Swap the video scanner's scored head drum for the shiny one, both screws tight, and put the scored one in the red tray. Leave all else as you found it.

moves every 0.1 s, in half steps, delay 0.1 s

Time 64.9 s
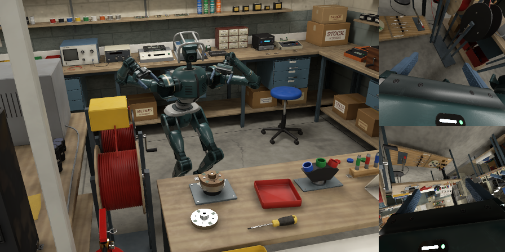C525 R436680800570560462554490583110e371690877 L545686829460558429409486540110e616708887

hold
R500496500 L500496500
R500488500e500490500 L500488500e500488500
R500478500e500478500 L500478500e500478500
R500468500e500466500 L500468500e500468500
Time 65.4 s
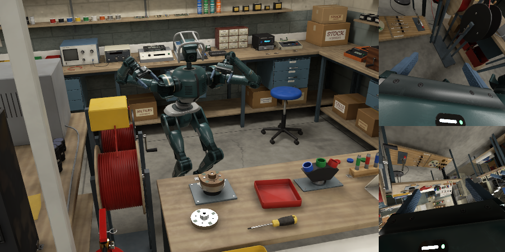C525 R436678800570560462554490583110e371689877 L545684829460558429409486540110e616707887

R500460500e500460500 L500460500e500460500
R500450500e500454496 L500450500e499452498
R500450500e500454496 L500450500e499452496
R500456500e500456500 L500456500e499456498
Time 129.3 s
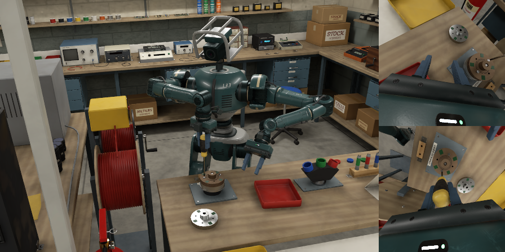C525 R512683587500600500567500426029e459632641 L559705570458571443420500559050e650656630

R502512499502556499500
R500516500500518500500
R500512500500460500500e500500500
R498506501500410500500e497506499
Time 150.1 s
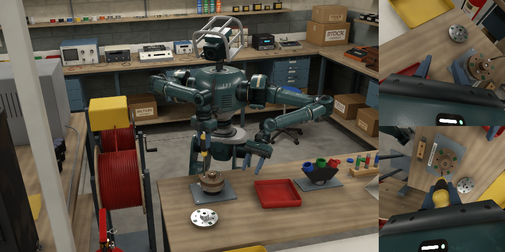C525 R512682587500600500567500426029e460629642 L559705570458571443420500559050e650656630

R500512500500556500500
R500516500500518500500
R500512500500460500500
R498506501500410500500
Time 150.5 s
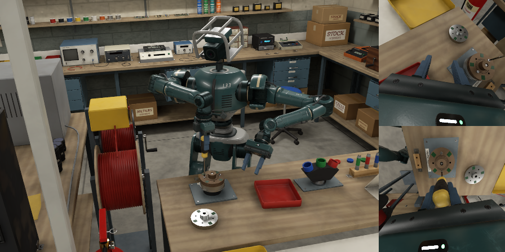C525 R512684587500600500543500410029e461628642 L559705570458571443420500559050e650656630

R498506501500384500500
R496506501500378500500
R496506501499378498500
R496506501499378498500
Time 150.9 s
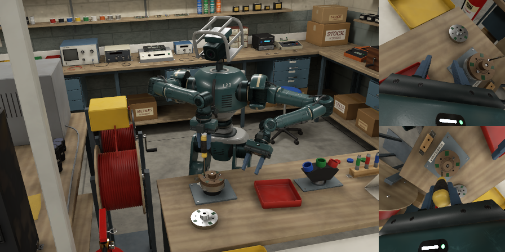C525 R512684588500600500595500469029e460631641 L559705570458571443420500559050e650656630

R497506499500378500500
R497506499500378500500
R497506499500378500500
R497506499500376500500
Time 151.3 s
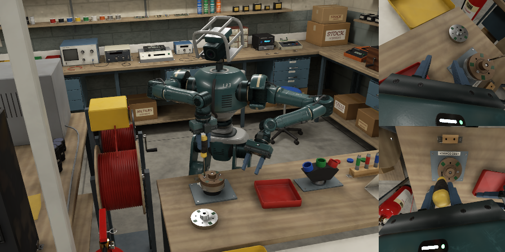C525 R511684588500600500585500553029e459634641 L559705570458571443420500559050e650656630

R497506497500376500500
R497506497500378500500
R497506497500378500500e499506498
R499506496500378500500
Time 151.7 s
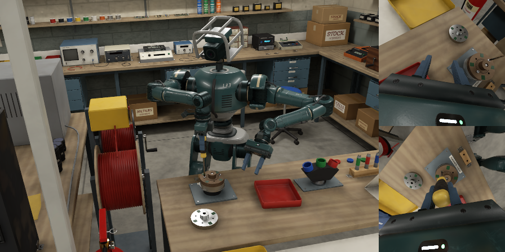C525 R511684587500600500513500599029e458636640 L559705570458571443420500559050e650656630

R499506496500378500500
R500506496500378500500
R501506497500378500500
R503506497500376500500
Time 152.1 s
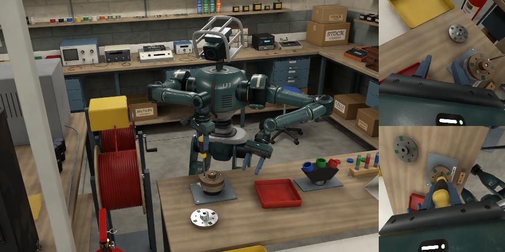C525 R511684587500600500432500573029e458638640 L559705570458571443420500559050e650656630

R504506499500376500500
R504506499500378500500
R502506499500378500500
R502506499500386500500
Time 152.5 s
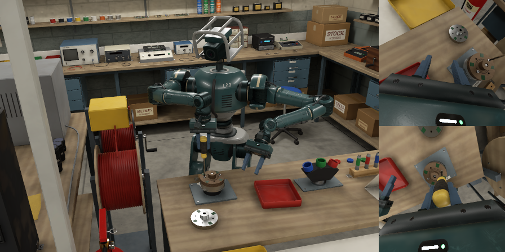C525 R511684586500600500400500494029e459639639 L559705570458571443420500559050e650656630

R502506499500426500500
hold
R500506500500494500500
hold
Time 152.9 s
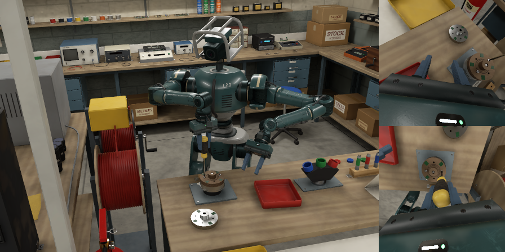C525 R512684586500600500412500453029e460640639 L559705570458571443420500559050e650656630

R500504500 L498500501500502500475
R500494500500508500500 L490498508501506497500
R500484500500516500500 L481496518504514494500
R500476500500514500500 L465494537508526488500
R497472499499506498500 L450492555513538482500
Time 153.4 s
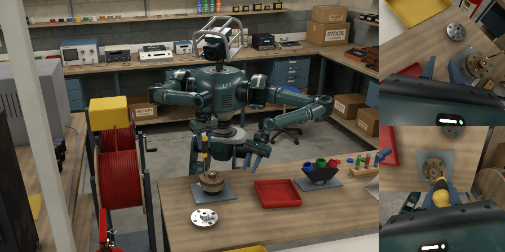C525 R512682586500600500409500459029e460639639 L556704572456573448424501565025e649655628

R489462487495506498500 L436488569515548477500
R479450473488510496500 L431488573517552477500
R464438456476518492500 L437492566516546479500
R452434439468524488500 L449500553513536482500
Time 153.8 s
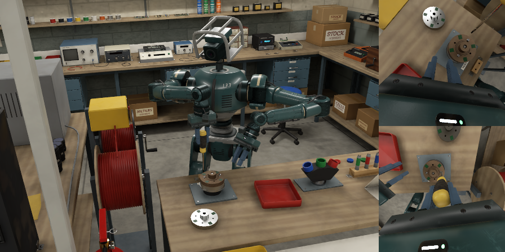C525 R510674584501600496407500464029e460636640 L544702585454584469447503585025e642652621

R440432424462530484500 L463508533508524488500
R434434414456534480500 L476512515506514493500
R428434409455536476500 L487512505
R429436411456534474500 L494510500
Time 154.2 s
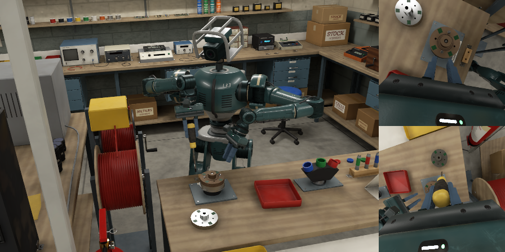C525 R498660568509594468401503484029e452631644 L536703593458589484465500594025e633651614

R437442421461530474500
R445450433468524476500
R460464451477518483500
R475476469483512489500
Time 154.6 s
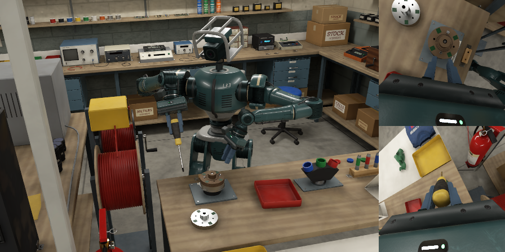C525 R484648551515579441402520503029e446632647 L535704593458589485466500594025e632651613

R490488485
hold
hold
hold
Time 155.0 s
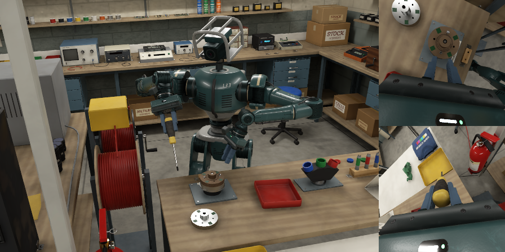C525 R481645547515574434404526506029e445632647 L535704593458589485466500594025e632651613

L492514496
L485532493
L477550489
L472558487
